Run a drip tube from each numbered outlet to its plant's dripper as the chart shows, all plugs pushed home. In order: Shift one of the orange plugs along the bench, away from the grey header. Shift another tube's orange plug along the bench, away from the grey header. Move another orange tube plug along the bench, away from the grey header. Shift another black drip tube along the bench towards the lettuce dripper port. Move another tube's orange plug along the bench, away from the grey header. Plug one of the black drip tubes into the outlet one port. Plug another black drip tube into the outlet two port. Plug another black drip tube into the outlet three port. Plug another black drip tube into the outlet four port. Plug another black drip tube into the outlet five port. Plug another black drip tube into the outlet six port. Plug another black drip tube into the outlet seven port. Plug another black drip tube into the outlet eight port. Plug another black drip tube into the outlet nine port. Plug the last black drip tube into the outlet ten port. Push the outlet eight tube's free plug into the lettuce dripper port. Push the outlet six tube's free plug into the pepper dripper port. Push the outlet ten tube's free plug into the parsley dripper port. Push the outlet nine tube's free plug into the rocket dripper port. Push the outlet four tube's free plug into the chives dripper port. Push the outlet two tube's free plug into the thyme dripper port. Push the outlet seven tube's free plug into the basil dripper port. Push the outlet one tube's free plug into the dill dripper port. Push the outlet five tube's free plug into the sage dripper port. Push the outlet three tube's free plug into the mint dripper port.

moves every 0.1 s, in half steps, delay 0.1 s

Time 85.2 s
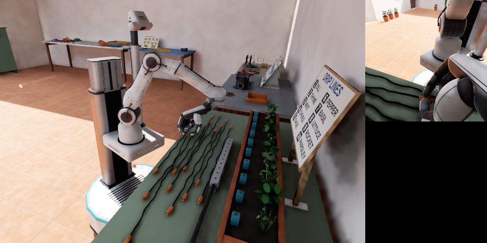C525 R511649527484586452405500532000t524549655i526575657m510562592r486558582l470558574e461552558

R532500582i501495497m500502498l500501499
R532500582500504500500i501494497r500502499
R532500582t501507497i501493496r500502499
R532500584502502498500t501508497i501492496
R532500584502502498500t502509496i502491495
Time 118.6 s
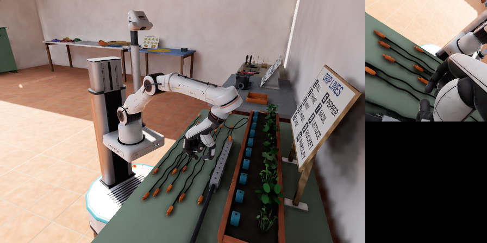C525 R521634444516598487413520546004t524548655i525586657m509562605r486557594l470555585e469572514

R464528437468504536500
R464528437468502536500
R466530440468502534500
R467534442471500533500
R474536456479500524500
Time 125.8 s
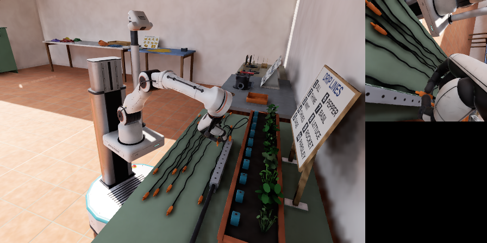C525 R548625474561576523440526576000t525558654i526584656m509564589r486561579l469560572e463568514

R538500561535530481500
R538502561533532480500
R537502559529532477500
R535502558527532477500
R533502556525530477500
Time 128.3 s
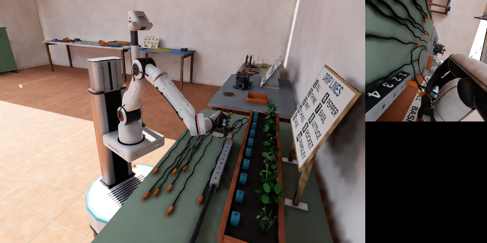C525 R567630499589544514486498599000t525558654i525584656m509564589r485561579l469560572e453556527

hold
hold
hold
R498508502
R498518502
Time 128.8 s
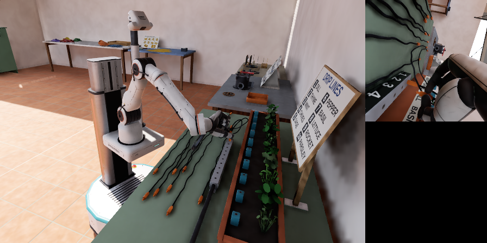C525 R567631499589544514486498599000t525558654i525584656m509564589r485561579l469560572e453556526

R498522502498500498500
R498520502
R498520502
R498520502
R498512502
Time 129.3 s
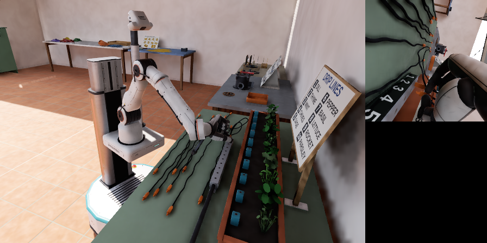C525 R567636499589543514486499599000t525557654i525584656m509564589r485561579l469560572e454557525

hold
hold
hold
R498502500497498495500
R498504500493498492500
R498506502
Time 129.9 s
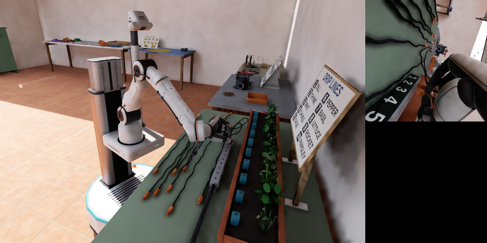C525 R567637499590542514485500599000t525557654i525584656m509564589r485561579l469560572e455558525

R498504502
R498506502
R498504500
R498504500i501495497
Rt501506497i501494497
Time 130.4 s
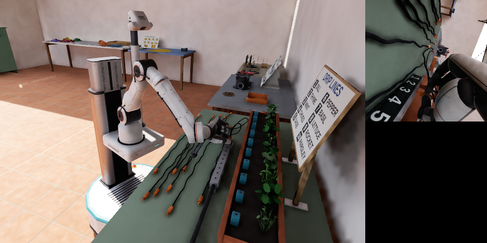C525 R567639499591540513485502599000t525557654i525584656m509564589r485561579l469560572e455558524

Rt501507496i501493496
Rt501508496i501492496
R498500502t502510495i502490495
R498496502
R498490502
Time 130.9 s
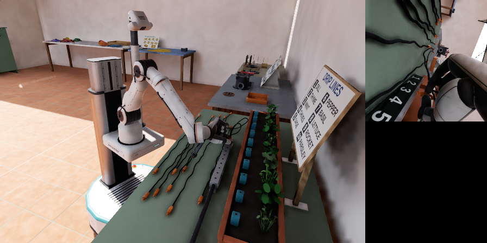C525 R567639499591540513485502599000t524557654i525584656m509564589r485561579l469560572e455558524

R500488500t501508496i501492496
R500488500t501505498i501495498
Rt501504498i501496498
hold
hold
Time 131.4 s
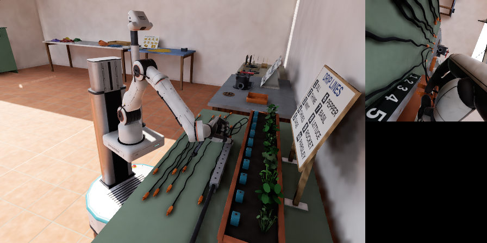C525 R567637499590541513485502599000t525557654i526584656m509564589r485561579l469560572e455557525

R492498500498500502500
R490500498495502503500
R492502498
R496506499
R498506500
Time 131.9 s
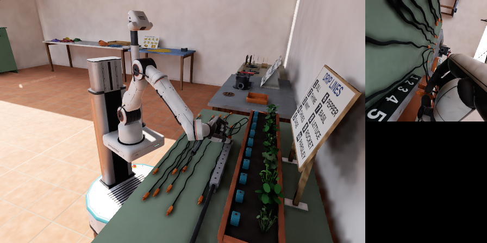C525 R566638499590542511486504599000t525557654i526584656m509564589r485561579l469560572e454557526

R498506502
R498504502
R498504502
hold
hold
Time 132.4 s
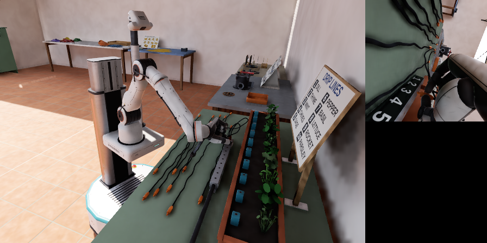C525 R566640499590542511486504599000t525557654i526584656m509564589r485561579l469560572e454557525

Rt501506497i501494497
Rt501507497i501493497
R500502500t501510495i501491496r500500501
R502504502498506500500t502513493i502488494
R504508503498512500500t502514493i502487494
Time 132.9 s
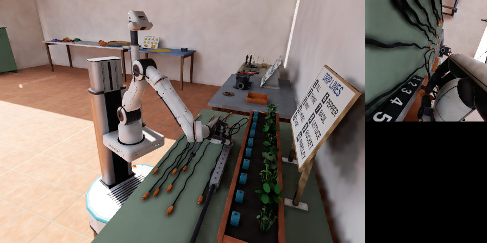C525 R566640499590542511486504599000t524557655i525584656m509564589r485561579l469560572e454557525

R502512500500498500500r500501500
R501512496500478500500
R501514494500470500500t503514492
R499514494500476500500
R498514498500496500500
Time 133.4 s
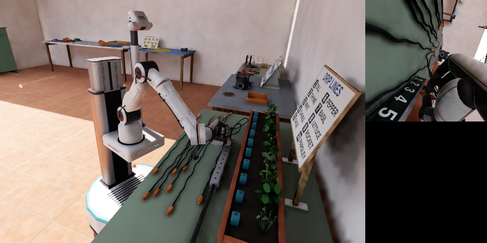C525 R567641499589542519477504597000t523559654i525584656m509564589r486561580l469560572e458560522

R500512502500520500500
R497512504498530502500
R497512504498528502500
R498512502498506500500
R498512498498484500500
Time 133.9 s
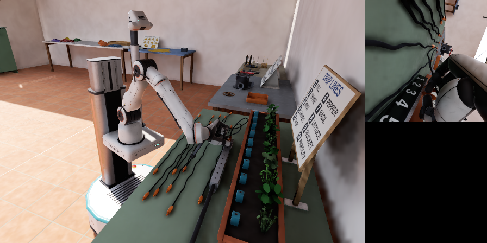C525 R567643499590542507490504599000t522559653i525585656m509564589r486561580l469560572e454557526

R498508498
R496500501500500500500
R496498501
hold
hold
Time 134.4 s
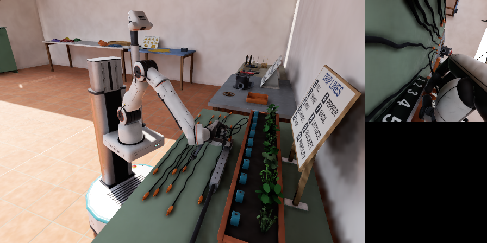C525 R567643499590542512485504599000t522559654i525584656m509564589r486561580l469560572e456558524

Rt503511494i502488494
Rt501505498i501495498
Rt500499500i500501500
hold
Rt500498500i500502500
Rt500497500i500502500
Rt500497500i499503500
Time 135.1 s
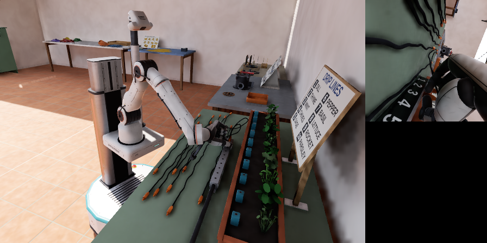C525 R566643499590542512485504599000t522557654i525586656m509564589r486561580l469560572e456558524

hold
Ri499503500
R499490504502500502500
R501480506i500501500
R501474506502500502500t501497500i500499500m500499504r500499502l500499502
R501474504504500503500t501495500i500497500m500498507r500500504
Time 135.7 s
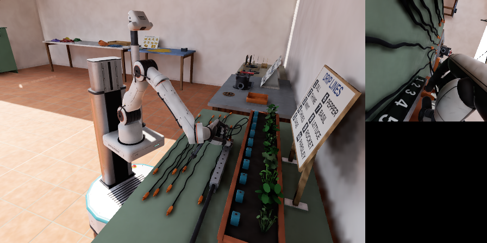C525 R567642499589543512485503599001t522554654i525590656m509564589r486561580l469560572e455558525

R501476504504500503500t501495500i500496500l500499502
R501478506504500503500i501496500m500499507r500500504l500499502
R499484504m500499507r500496506l502497505
R498492502i500499500m500500507r500496506l501499504
Rm500499504r500499503l502497505
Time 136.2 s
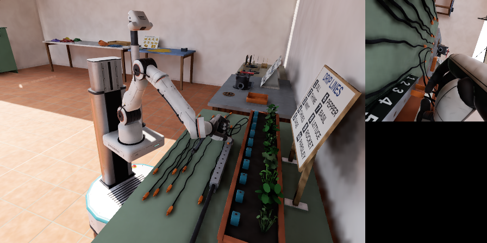C525 R567636500588545513485500599003t523549654i526585656m509562599r486560586l469557576e454557526

Rt501499500m500500503r500500503l501498504
Rt501501500i500498500m499500503r500499505l501499506
Rt501504500i501495500r500499504
hold
Rt500504501i500495500
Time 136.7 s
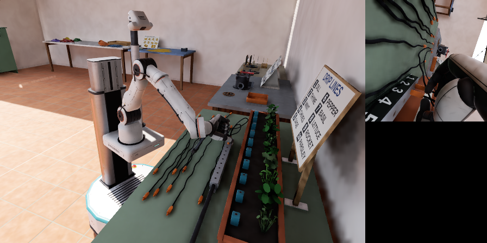C525 R567636500588545513485500599001t524550654i525584657m509561605r486557593l470555584e454557526

Rt500503501i500495500
Rt500503500i500495500
Rt500504500i501494500
Rt500504500i501494500
Rt500504500i501494499
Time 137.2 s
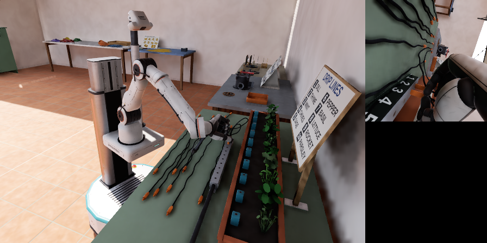C525 R567636500588545513485500599000t524555655i526578657m509561605r486557594l470555585e454557526

Rt500502499i500497498
Rt500507496i501492495m500501497r500500497l500501497
Rt501510495i502489494m500500495r500500496l501500496
Rt501511495i502489494r500500496l501501496
Rm500500495r500500496l501501496
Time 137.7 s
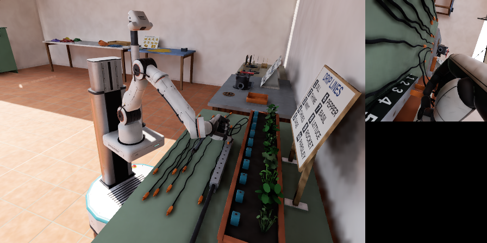C525 R567636500588545513485500599000t524555655i526576658m509562602r486557591l470556582e454557526

Rt501512494i502488493m500500496r500500496l501501496
Rt502513493i503487492m500500496r500501496
Rt502515492i503486491m500500496r500501496l500501497
Rt502516491i503485490m500500496r500501496l500501497
R498504502500506500500m500500496r499501496l500501497
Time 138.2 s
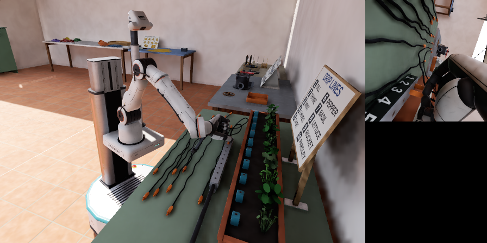C525 R567636500589545513485500599000t525556655i529575657m509562596r486558585l470557577e454556526

R500508502500512500500t501512493i500488493m500501496l500501497
R498508500500500500500t502509495i501491495m500502498r499502498l500501499
R498510498500482500500t501506497i501494497m500501501r500502500l500500501
R499510496500476502500t502504498i501496498m500500504r500501503l501499503
R498510498500480502500m500499505r500499505l501498504
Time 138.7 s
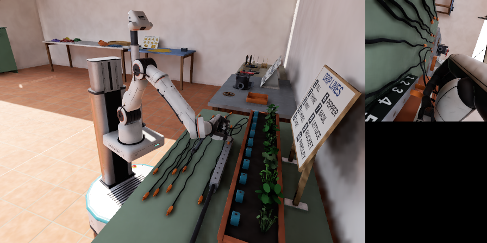C525 R567636501588544515484500599000t523557655i527574657m509563591r486559581l469559574e455557526

R498508500500498500500m500499505l501499504
R498502502500518500500
R497500504500518500500t502506497i501493497r500500501
hold
hold
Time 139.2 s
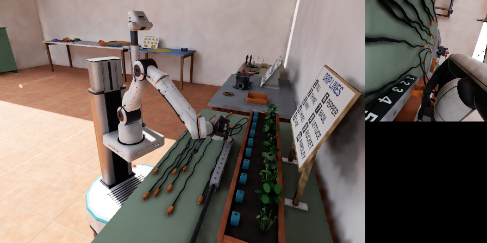C525 R567636501588545514485500599000t524556655i527575657m509562597r486559586l470557579e455557526

hold
Rt502504498i501497498m500500501r500500501
Rt501498499i500504499m500500503r500500503l500500502
Rt501493500i499509500m500502505r500499506l500498506
Rt501492500i499510500m500502505r500498505l501498504
Rt501492500i499507500m500500503r500499504l501499503
Rt500497500i499503500m500500502
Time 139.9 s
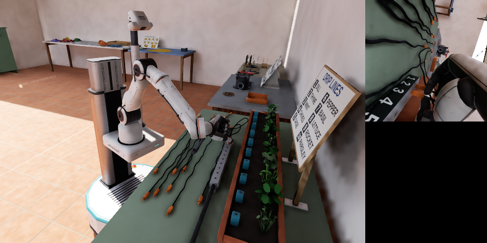C525 R567637500588545513485500599001t525550655i526583657m509563602r486557592l470555583e455557526

Rm500499502l500500501
R496498499
R482494498m500499502
R464486497
R454470495
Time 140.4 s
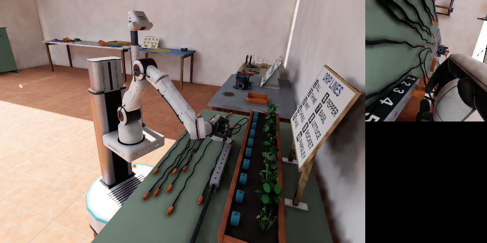C525 R566637500588545513485500599005t525547655i525586657m509562605r486557594l470555585e454556526

R455458491
R461456482492488507500
R470462469480476516500
R476476458473468521500
R481488453467464520500
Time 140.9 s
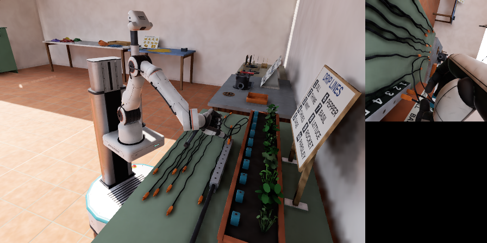C525 R554627495583552518474509596005t525547655i525586657m509561606r486557594l470555585e450555527

R482494449463462519500
R483494452462464517500
R482494451461466512500
R480496449459466510500
R478496446458466508500
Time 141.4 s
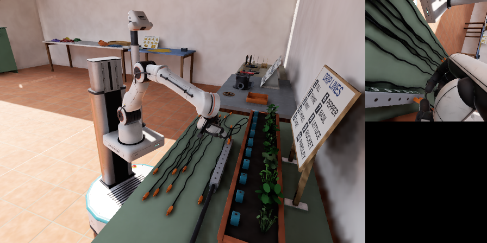C525 R548626482568570522442533574005t525547655i525586657m509561606r486557594l470555585e457560522

R477496444456466503500
R475498442457466499500
R474500437461464500500
R471500433463460501500
R470504430465458503500
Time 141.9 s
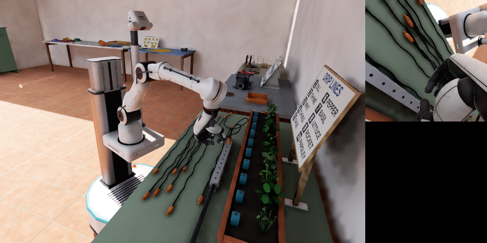C525 R541626465561577516423554534005t525547655i525586657m509561606r486557594l470555585e458560523

R470508428468456506500
R470510428470456508500
R471512431471456510500
R473514433470454514500
R476514438472456517500
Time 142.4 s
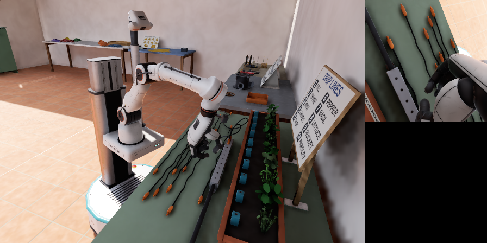C525 R534629448551584518416553489005t525547655i525586657m509561606r486557594l470555585e458561521

R477514442470458516500
R478516446469458514500
R480516449469458514500
R480514449467458512500
R478516450465456509500
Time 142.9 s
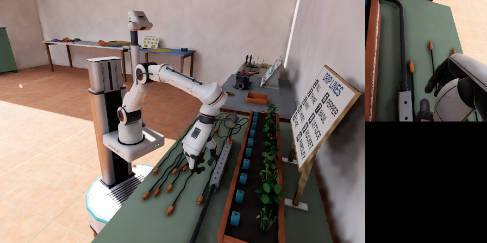C525 R527634432532594512424533444005t525547655i525586657m509561606r486557594l470555585e458560522

R477516452464458505500
R479516453465458501500
R481518455467460499500
R484522460470464498500
R493530474478474496500
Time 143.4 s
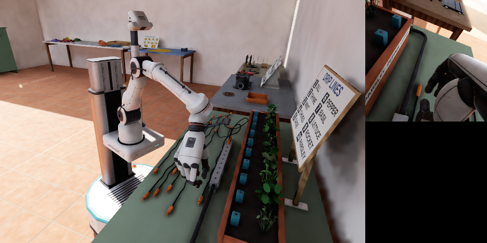C525 R521640417526596495453508412005t525547655i525586657m509561606r486557594l470555585e450554528

R500536490
R505528497
hold
R500498502498500500500
hold
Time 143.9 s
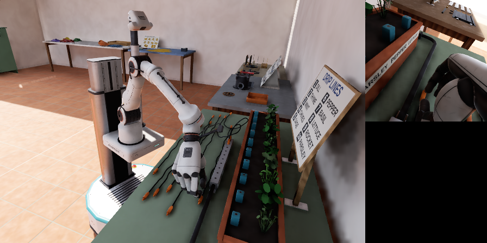C525 R521647413528595489463501407005t525547655i525586657m509561606r486557594l470555585e448553528

hold
R505506495
R512518490498500500500
R514522491
R507520495
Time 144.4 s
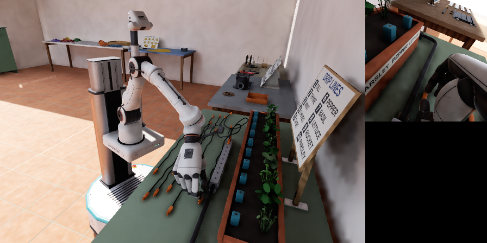C525 R522649412528595489464500407005t525547655i525586657m509561606r486557594l470555585e450555527

R500514498
R500516500
R500516502
R497518504
R487514505
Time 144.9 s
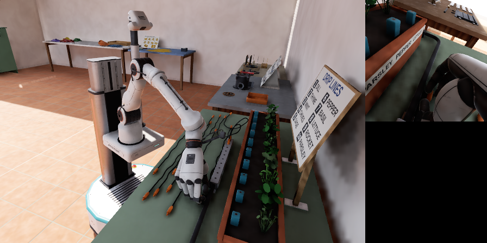C525 R524653411529595488464499407005t525547655i525586656m509561606r486557594l470555585e452556525

R476500509
R469500512
R469500512
R469500512
R471500512
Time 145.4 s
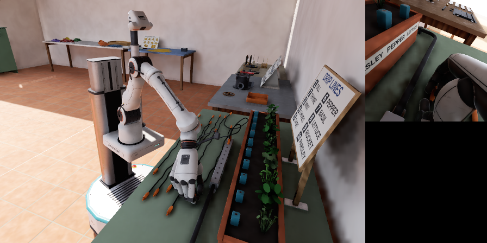C525 R518655413529595488464499407004t525548654i525586656m509561606r486557594l470555585e449554527

R480500508t499500501
hold
hold
hold
R500480500
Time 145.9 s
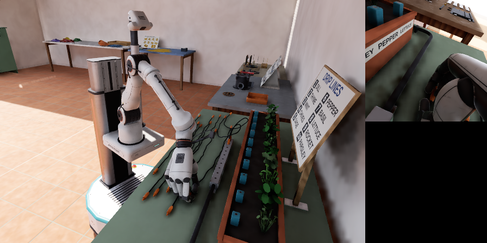C525 R514655415529595488464499407004t525548655i525586657m509561606r486557594l470555585e446552529

R502460500500502500500t498500501
R504446501498504500500t499500500
R504452503498508498500t500500499
R503470505498520498500
R501488506496532497500
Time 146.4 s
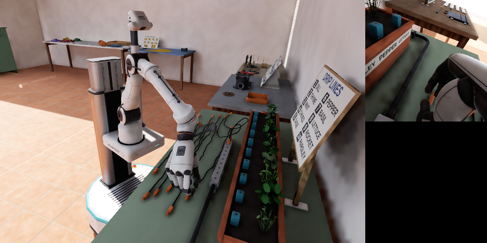C525 R515646415529595487460499408004t523548655i525586657m509561606r486557594l470555585e445551532

R500498510495538497500t501500500
R500502512495542495500
R498504512495544497500
R498504510495544497500
R500504510493544496500
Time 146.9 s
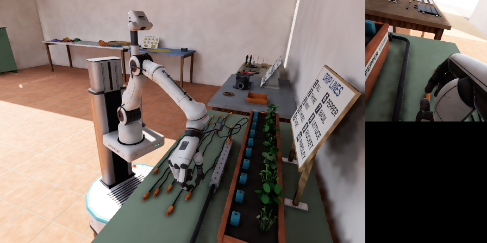C525 R515645417525593473430498428004t524548654i525586657m509561606r486557594l470555585e451553531

R500506512492544498500
R500508512494544501500
R500508510494544501500
R500508508492544500500
R500508510492546500500
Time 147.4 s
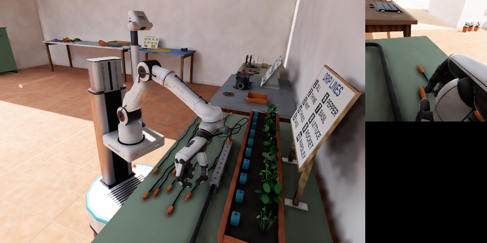C525 R514646419512590457406496467004t525548654i525586657m509561606r486557594l470555585e463562525

R500508510494546501500
R500510508494544501500
R500510508493542503500
R500508508493538503500
R499506506496530501500
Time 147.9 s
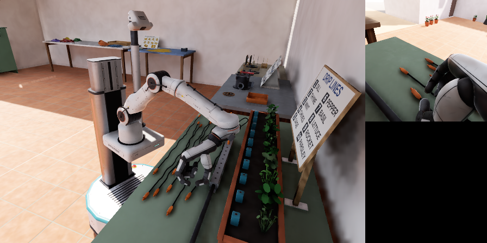C525 R513648421494587451400495504004t525548654i525586657m509561606r486557594l470555585e473572519

R499506504496522501500
R498504502498512502500
hold
hold
hold
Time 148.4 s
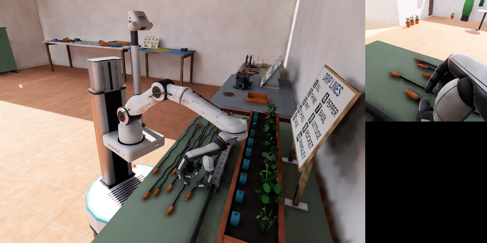C525 R513649422484586451402494521004t525548654i525586657m509561606r486557594l470555585e478579515

R491504486500502500500
R486510470500504500500
R481514463500506498500
R482512468498506498500
R486512477498504500500
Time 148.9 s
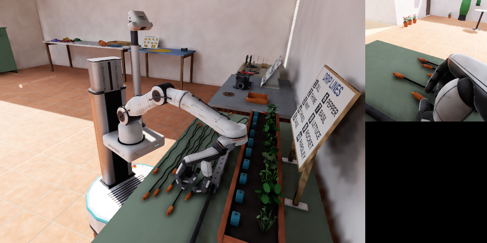C525 R510652415483586451403495525004t525548654i525586657m509561606r486557594l470555585e478584510

R494514489498502500500
R497514495
R498512500
R498508502
hold
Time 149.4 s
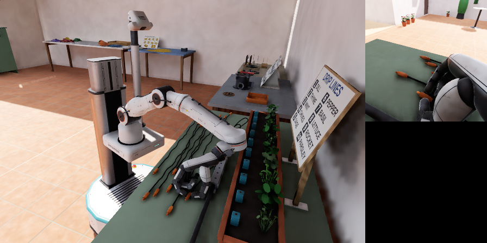C525 R509655413483585451404495526004t525548654i525586657m509561606r486557594l470555585e479586509

Rt498499501
hold
Rt498501501i500497500
Rt499504501i501495500
hold
Ri501495500
Rt499498501i500499500
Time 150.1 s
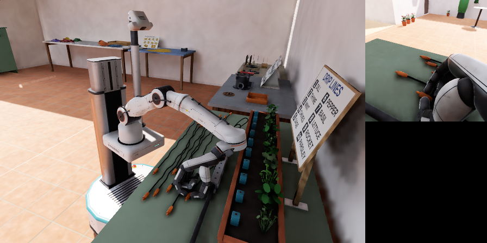C525 R509655413483585451403496526000t526551654i526582657m509561606r486557594l470555585e478586509

Rt499502499i500496498m500500498r500500499l501501499
Rt499506497i501493496m500500495r500500496l501501496
Rt500510495i502490494
R498502502t500509496i502492495m500500495r500500496l501501496
R498494502t500510497i501491496m500500495r500500496l501501496
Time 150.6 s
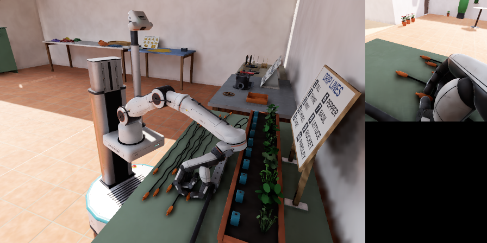C525 R509655413483585451404495526000t526552653i526579656m509562601r486557590l470556581e478586509

R498486502i501491496r500500496
R498474502t501508497i501493497m500500496r500501496l500501497
R498468502t501504498i501495498m500500496r500501496l500501497
R498466500t501503498i501497498m500500496r500501496l500501497
R498466500m500500496r499501496l500501497
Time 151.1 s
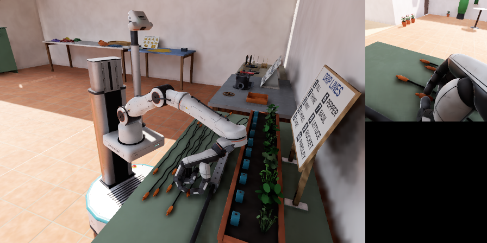C525 R509650413483585451403495526000t525553654i526579656m510562594r486558584l470558576e478585510

R498472502m500501497l500501497
R500478502t501505499i500496499m500501497r499502498
hold
R498496500m500502499r500502499
hold
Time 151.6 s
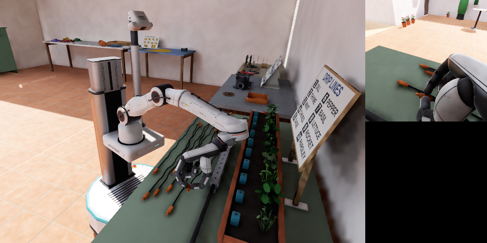C525 R509644414483585451403495526000t525553654i526579657m510563589r485560580l469559572e478584510

hold
R507492514508504493500
R517484528513506484500
R522478539519508475500t501505497i501495497
R529474547525508468500t501506497i501494497
